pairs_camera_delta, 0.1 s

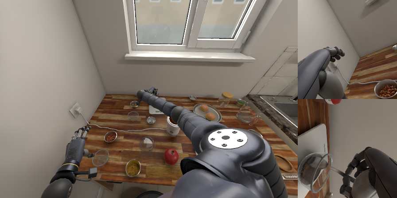R 82 -27 892, 83 31 47, -18 -65 74, 0, tips 18 35 107, 19 54 108, 7 44 66, -10 43 59, -21 41 53. L -303 220 520, -2 14 99, 24 96 -13, 96, tips 15 23 117, 21 -117 117, 4 -117 118, -13 -118 115, -27 -112 97. Base. Head -37 41. Camera 681, 0 -75 -66

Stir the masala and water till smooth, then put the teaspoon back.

R: position x=+24 y=-10 z=+17 rotation rx=-0.5 ry=-1.3 rz=+1.5 thumb thumb_x=+0 thumb_y=+4 thumb_z=-2 index index_x=+0 index_y=-4 index_z=-2 middle middle_x=+0 middle_y=+0 middle_z=+0 ring ring_x=+0 ring_y=+0 ring_z=+0 little little_x=+0 little_y=+0 little_z=-1 | L: position x=+1 y=+0 z=+0 rotation rx=+0.0 ry=+0.0 rz=+0.1 thumb thumb_x=-1 thumb_y=+0 thumb_z=+0 index index_x=+0 index_y=-1 index_z=-1 middle middle_x=+0 middle_y=+0 middle_z=+0 little little_x=-1 little_y=-2 little_z=-2 | base forward=+0 left=+0 turn_left=+0.0
